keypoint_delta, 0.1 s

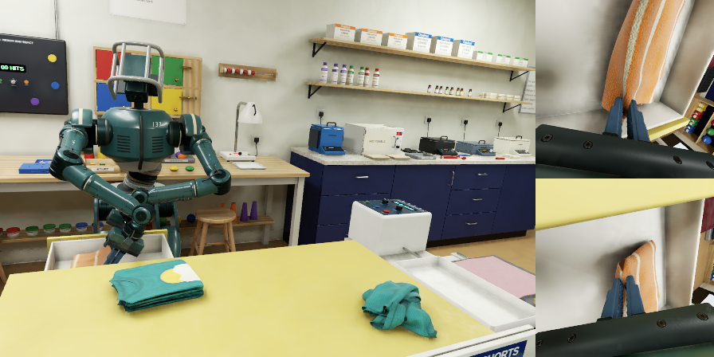R -471 615 1163, -52 85 -12, -77 -52 -37, 7. L -534 614 1320, -48 85 -21, -80 -52 -31, 9. Base. Camera 1368, 2 23 97, 100 -8 0

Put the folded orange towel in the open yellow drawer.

R518512509490495493498498497 L519513508499498498491495495 B500500500
